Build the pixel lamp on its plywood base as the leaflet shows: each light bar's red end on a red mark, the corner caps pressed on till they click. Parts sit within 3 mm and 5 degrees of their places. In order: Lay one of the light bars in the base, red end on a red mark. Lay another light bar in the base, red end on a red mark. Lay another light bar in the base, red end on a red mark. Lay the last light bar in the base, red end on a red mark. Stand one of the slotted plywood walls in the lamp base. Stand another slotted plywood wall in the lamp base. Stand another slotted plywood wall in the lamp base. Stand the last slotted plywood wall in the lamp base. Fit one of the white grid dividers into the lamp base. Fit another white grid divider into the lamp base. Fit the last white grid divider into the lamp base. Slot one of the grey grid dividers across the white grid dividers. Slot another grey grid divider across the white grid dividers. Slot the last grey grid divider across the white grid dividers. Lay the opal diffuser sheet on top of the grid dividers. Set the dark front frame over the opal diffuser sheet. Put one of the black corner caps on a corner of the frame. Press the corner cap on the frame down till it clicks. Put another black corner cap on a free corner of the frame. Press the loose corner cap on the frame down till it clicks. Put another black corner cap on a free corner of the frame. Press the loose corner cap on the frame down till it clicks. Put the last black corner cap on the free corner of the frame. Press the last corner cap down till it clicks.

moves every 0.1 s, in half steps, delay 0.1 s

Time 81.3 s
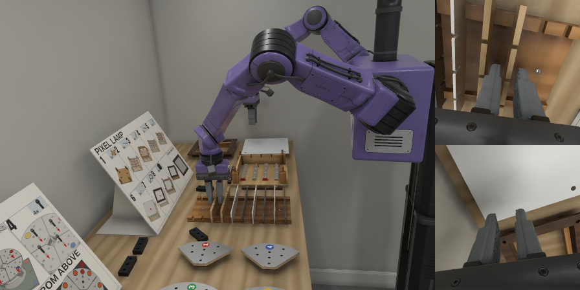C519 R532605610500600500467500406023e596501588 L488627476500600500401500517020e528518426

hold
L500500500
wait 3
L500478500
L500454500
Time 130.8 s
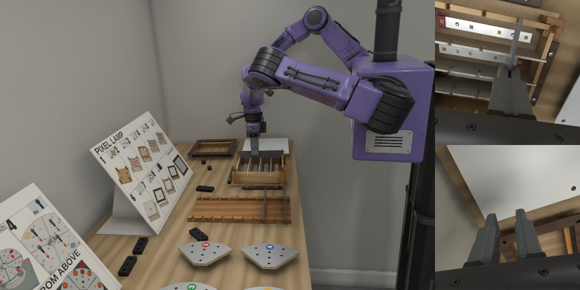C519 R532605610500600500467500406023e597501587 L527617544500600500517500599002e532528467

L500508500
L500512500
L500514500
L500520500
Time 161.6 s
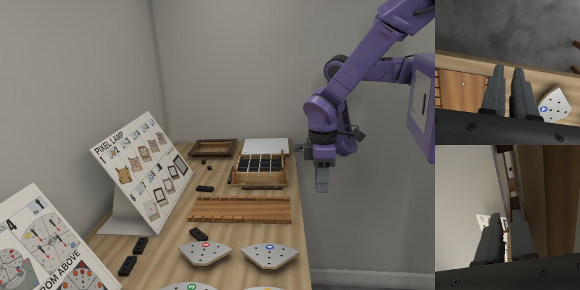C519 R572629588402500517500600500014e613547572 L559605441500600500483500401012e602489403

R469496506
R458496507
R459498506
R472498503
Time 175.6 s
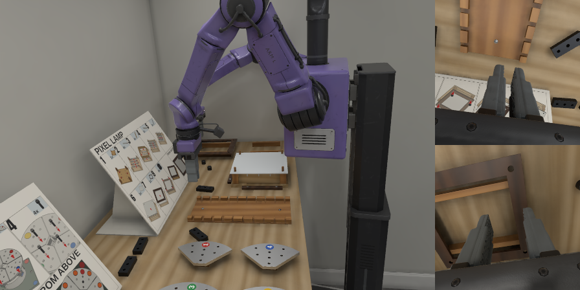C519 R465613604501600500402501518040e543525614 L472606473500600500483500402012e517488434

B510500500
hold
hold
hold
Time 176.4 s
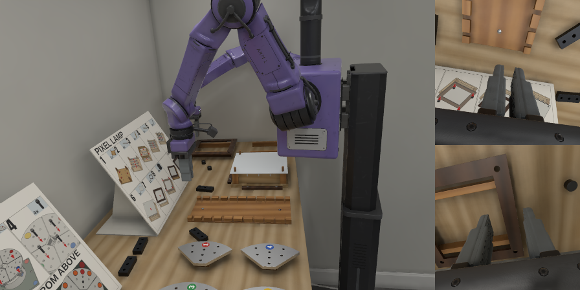C519 R462613606500600500402500518040e538525615 L469605474500600500483500402012e512488436

R506566502
R503578503
R502574501
R502558501
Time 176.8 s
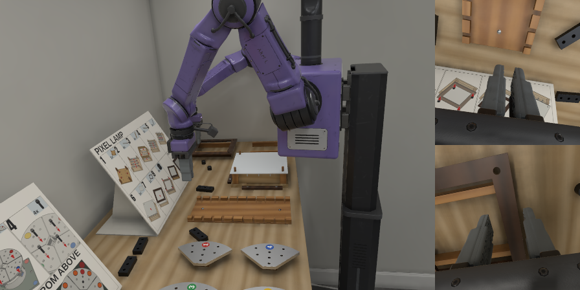C519 R462623606500600500402501518040e537529616 L469605474500600500483500402012e512488436

R500534500
hold
hold
hold
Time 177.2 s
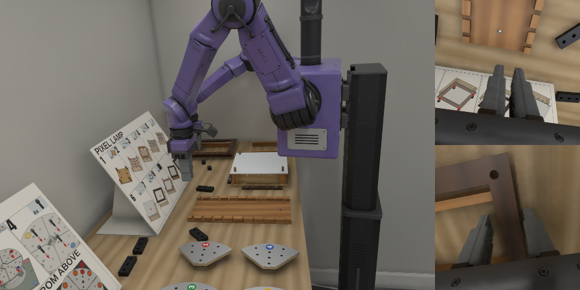C519 R463629606500600500402500518040e535533616 L469605474500600500483500402012e512488436

R500500500500500500460
hold
hold
hold
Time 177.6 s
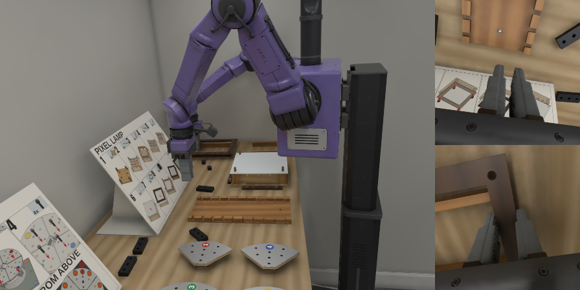C519 R462629606500600500402500518024e535533616 L469605474500600500483500402012e512488436

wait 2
Re496490492
Re491480482
Re484468469
Re482466465
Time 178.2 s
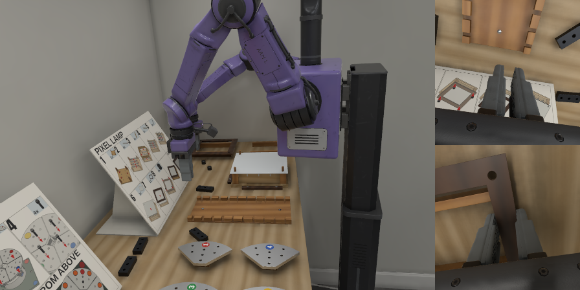C519 R462629606500600500402500518024e535532615 L469605474500600500483500402012e512488436

hold
hold
hold
hold
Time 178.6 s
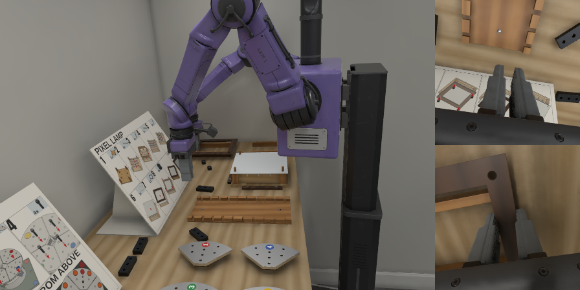C519 R462629606500600500402500518024e532528611 L469605474500600500483500402012e511488436

R502478501e502484494
R501454498
R502416494
R508394483
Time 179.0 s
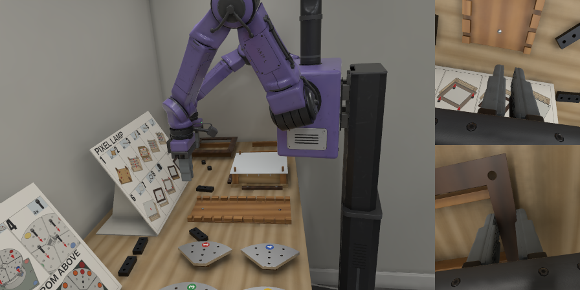C519 R462625606500600500402500518024e533526610 L469605474500600500483500402012e511488436

R526400454
R547426422
R565460393e533436478
R571482380e525442472
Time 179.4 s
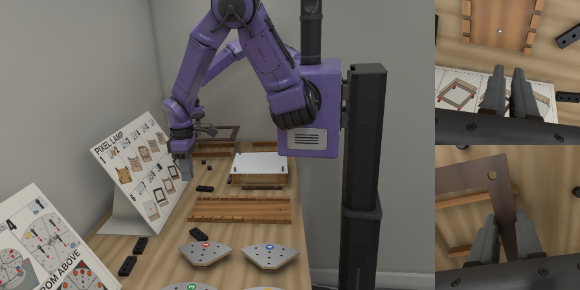C519 R467611598500600500402500518024e539516610 L469605474500600500483500402012e511488436

R576496374
R577500372
R579500373498498499500
R577500372e505464455
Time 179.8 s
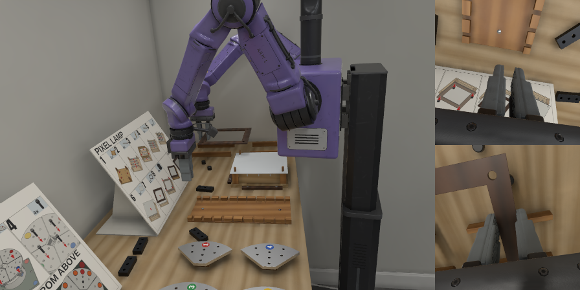C519 R479609578500600500402500518024e543507605 L469605474500600500483500402012e511488436

R577500372
R576500371
R577500369
R577500372
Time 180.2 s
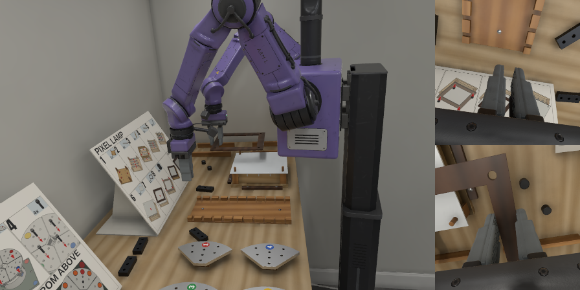C519 R492609557500600500402500517024e543501597 L469605474500600500483500402012e512489436

R577500372e489476427
R576500374
R575504375
R569510383
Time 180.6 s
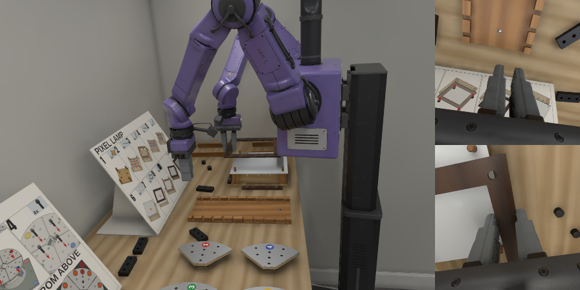C519 R504609536500600500402500517024e542497586 L469605474500600500483500402012e512488436

R552524413498498499500
R531534445
R514532476
hold
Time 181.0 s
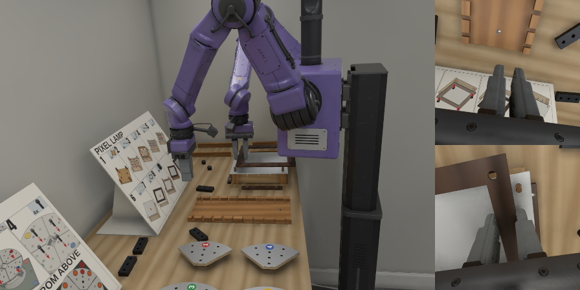C519 R513613523500600500401500517024e539496575 L469605474500600500483500402012e512488436

hold
hold
hold
R494500508e503498500
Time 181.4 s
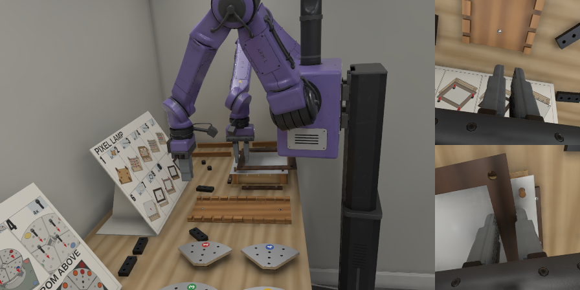C519 R513615522500600500401500516024e538497573 L469605474500600500483500402012e512488436

R486502520
R477502535501502498500
R473504543
R475506541
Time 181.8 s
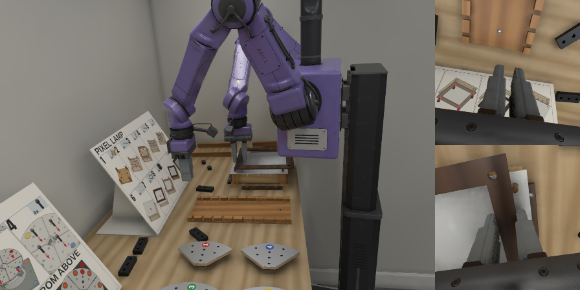C519 R511615526500600500401500517024e538497574 L469605474500600500483500402012e512488436

R481508533
R489506520
hold
hold
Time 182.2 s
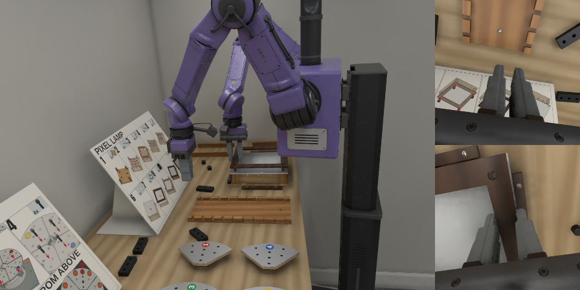C519 R507616531501600500402501517024e537499578 L469605474500600500483500402012e512488436

hold
R500502500
hold
R500504500
R500506500
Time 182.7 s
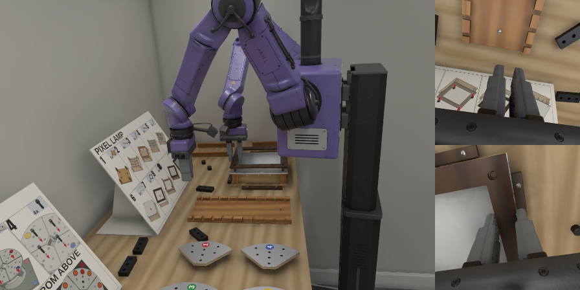C519 R507616531501600500402500517024e537499578 L469605474500600500483500402012e512488436

R500508500
R500510500
R500514500
R500516500
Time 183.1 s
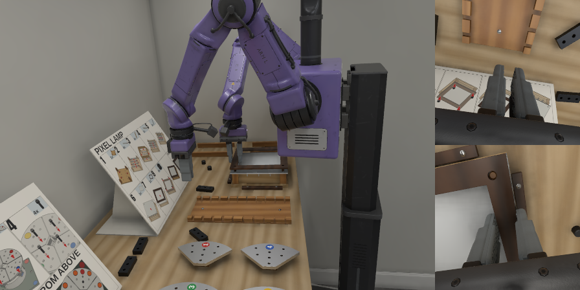C519 R507618531501600500401501517024e536499577 L469605474500600500483500402012e512488436

R500514500
R500512500
hold
hold
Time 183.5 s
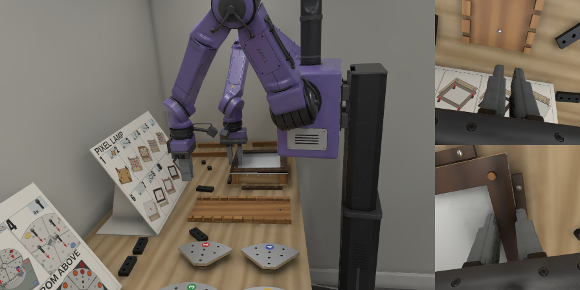C519 R507620531501600500401501517024e535500576 L469605474500600500483500402012e512488436

hold
hold
R500500500500500500510
hold
hold
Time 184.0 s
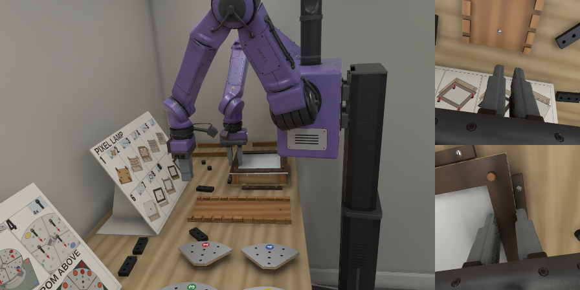C519 R507621531501600500401501517034e535501576 L469605474500600500483500402012e512488436

hold
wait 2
R500478500499500502500 L488502483500504500522
R497458503501498506500e530474511 L473504463500510500500
R486442514501490518500e554454510 L447506435500518500500
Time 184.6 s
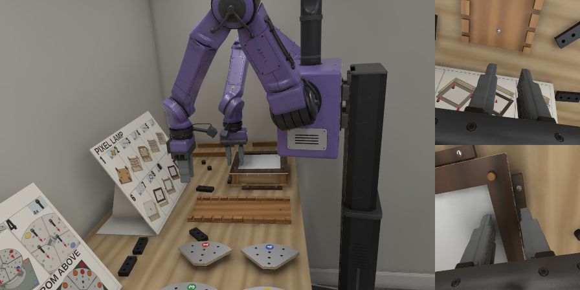C519 R507619531500600500401500517034e535500576 L468605473500600500482500402034e512489436

R473442527502482535500e572442497 L428508414500526500500
R460454540501472550500e583438477 L412510398500530500500
R455468543502466555500e584440447 L406512396500530500500
R463480540500466548500e570454438 L415510414499524502500
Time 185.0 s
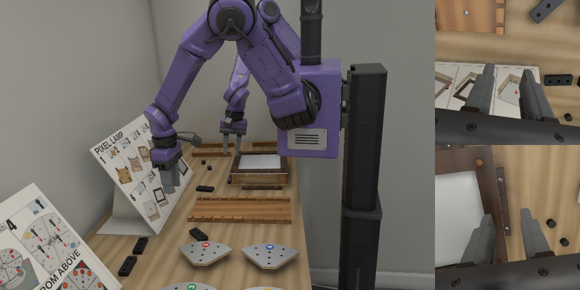C519 R502610535480598499402480507034e545492577 L457607459500600501468501405034e508494426

R472488531501468537500e554468436 L429508435499520502500
R481490526500472528500e536482465 L442506451499516502500
R487492526500474523500e514494514 L447502460499514502500
R487490528500466523500e498508586 L437504457499514502500
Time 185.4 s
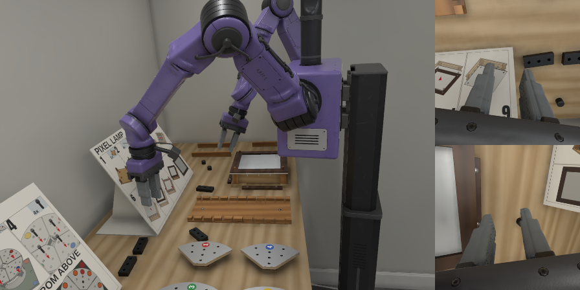C519 R498608541460591494409459489034e555486568 L445608448500600501457501410034e504501417

R485486537500448526500e497524647 L415504447499516502500
R487484551503428525500e515528656 L389508436498520499500
R495486563509414518500e538516613 L373508431498522499500
R512494568516410503500 L368512432499524502500
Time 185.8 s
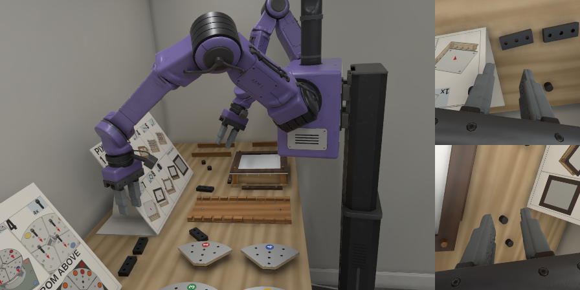C519 R496606547452585480423448464034e556488585 L431609439501600500449501414034e499508414

R525498574526416487500 L369514433500522503500
R534500579533426475500 L384530440500520503500
R537500584540436466500 L410554453500514503500
R538500587544446461500 L441576471499510502500
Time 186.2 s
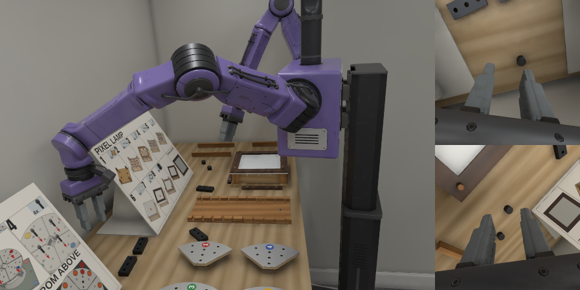C519 R499606558465590472444456430034e562486587 L413611429501600500439501420034e487521416

R535500587547456461500 L469584488
R531498579543466465500 L487570497
R524496563535476472500 L497544503
R516496544525484482500
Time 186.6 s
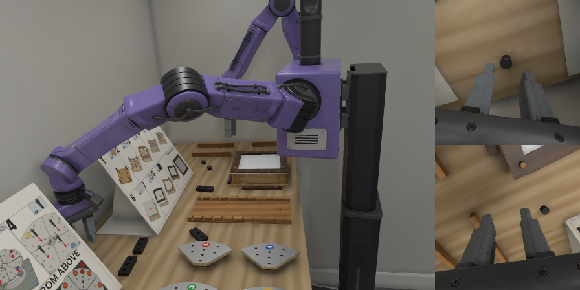C519 R505606573493599492462490408034e559484569 L405625425501600500436500423034e480532421

R510498523514492488500
hold
R500500503
hold
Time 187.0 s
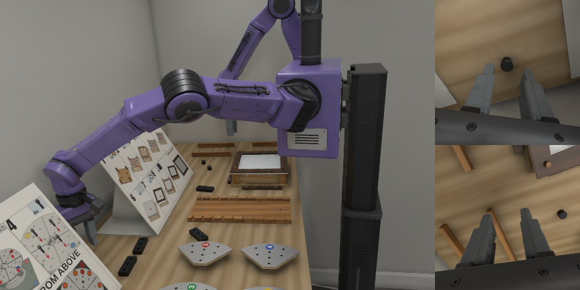C519 R507605577500600500466500406034e557485562 L405626426500600500436500423034e480533421

hold
L504516498
L505534497503500500500
L507546498
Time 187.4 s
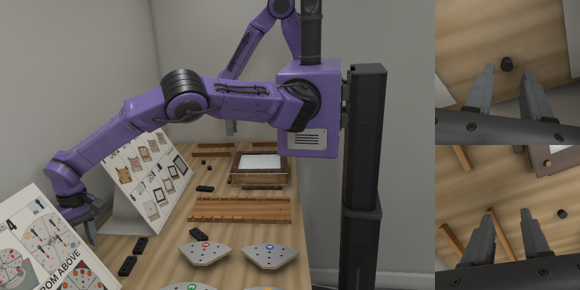C519 R507605577500600500466500406034e557485561 L405627426500600500436500423034e480533421

L503546500
L500530500
hold
hold
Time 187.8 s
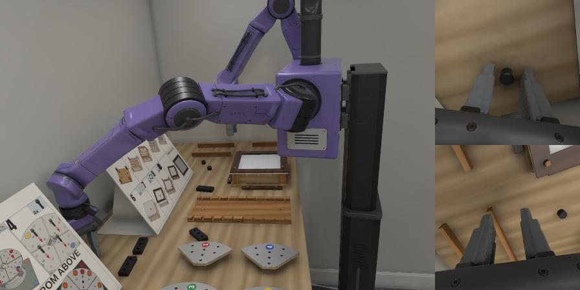C519 R506605577500600500466500406034e557485561 L406634425500600501436501423034e479537421

hold
L500500500500500500466
L500500500
hold
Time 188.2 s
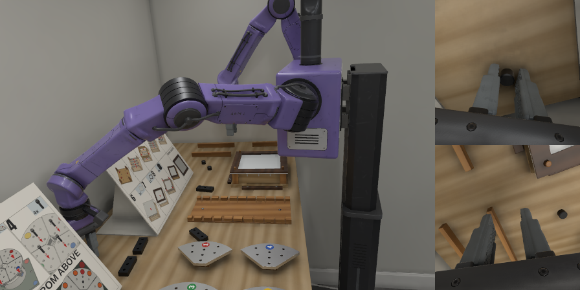C519 R507605577500600500466500406034e557485561 L406634425500600501436501423017e479537421

hold
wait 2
L502480501
L504458501
L510422500e524454476
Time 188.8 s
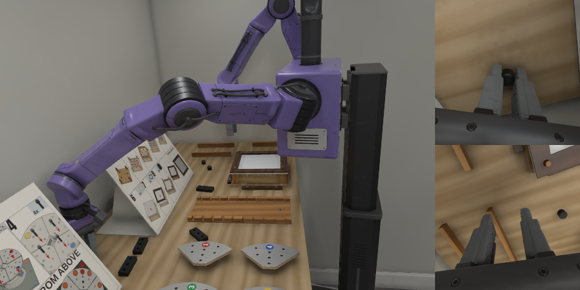C519 R506605577500600500466500406034e557485561 L406633425500600501436501423017e479537421

L524400502
L556398501
L589414505
L615440513498502499500
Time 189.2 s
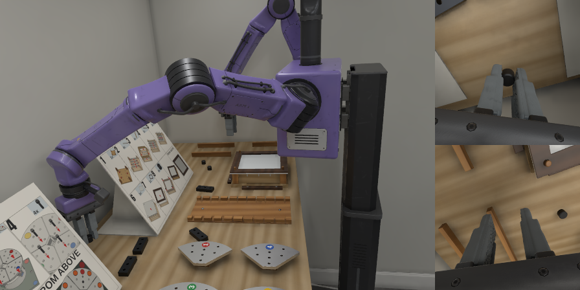C519 R506605577500600500466500406034e557485561 L411618426500600501436500423017e484528416

L628458529
L625474552500506497500
L617484574500508497500e558444488
L605492593500512497500e539452506
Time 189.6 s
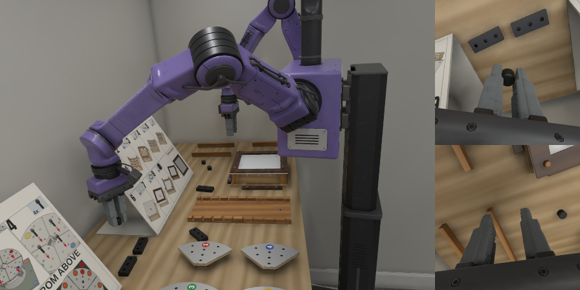C519 R507605577500600500466500406034e557485561 L428611429499600500435500424017e498514408

L596496603500514497500e525458517
L591498610501516498500e516460528
L590500611501520498500e509462533
L593500611501526498500e507466536
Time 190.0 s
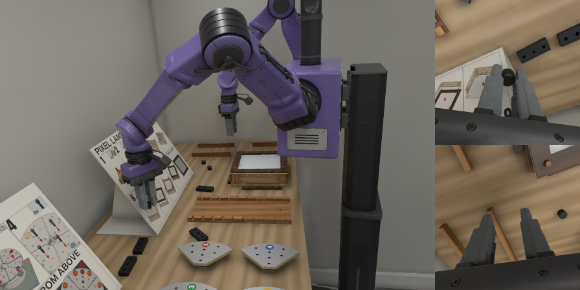C519 R507605577500600500466500406034e557485561 L446610447500600500429500430017e504507410

L594500609501532498500e501470537
L595500608501540498500e498476537
L597498606501548498500e495478537
L599500603500556500500e491484539
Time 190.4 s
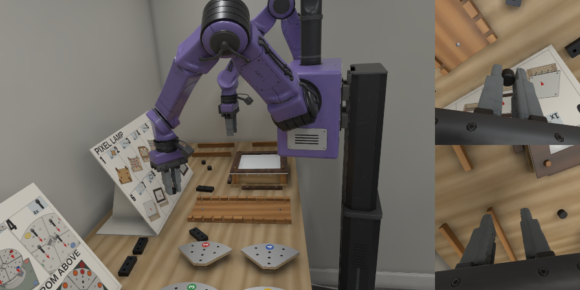C519 R507605577500600500466500406034e557485561 L461610465500600500417500444017e504501417

L602500603500562500500
L602500603501568498500
L601500604501572498500
L597502606501576498500e469498565
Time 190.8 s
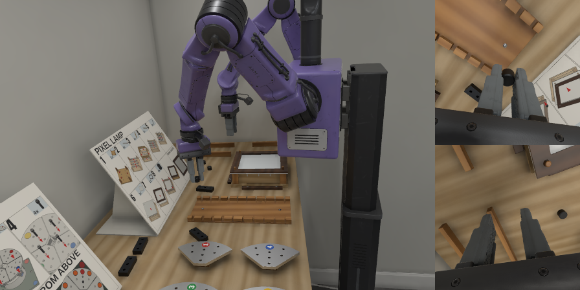C519 R507605577500600500466500406034e557485561 L477610482500600500403500476017e503498424

L595502608501580498500e464502574
L594502609501584498500e462508582
L590502611501588498500e463510591
L586504610501588498500e465516598
